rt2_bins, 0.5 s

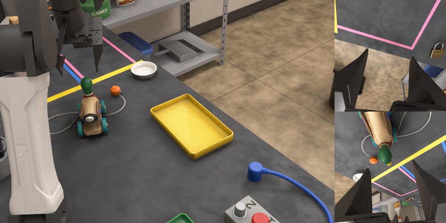R 237 57 139, 7 23 -97, -94 34 1, 75. L 370 382 147, 4 -1 -100, -25 97 -2, 75. Camera 109 -657 578, 33 70 -64, 89 -46 -4

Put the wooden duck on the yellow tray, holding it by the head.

0 132 128 116 128 127 130 0 128 128 128 128 128 128 0
